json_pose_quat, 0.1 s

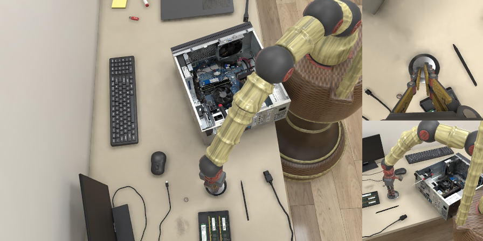R 398 570 23, 0 -1 -100, -97 24 0, 10. Camera 274 943 1541, 19 -38 -90, -97 -21 -12
{"arm": {"position": [0.398, 0.570, 0.023], "rotation": [0.004, 0.618, -0.786, 0.001], "gripper": 0.010}}

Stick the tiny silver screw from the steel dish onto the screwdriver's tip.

{"arm": {"position": [0.398, 0.569, 0.025], "rotation": [0.005, 0.618, -0.786, 0.002]}}
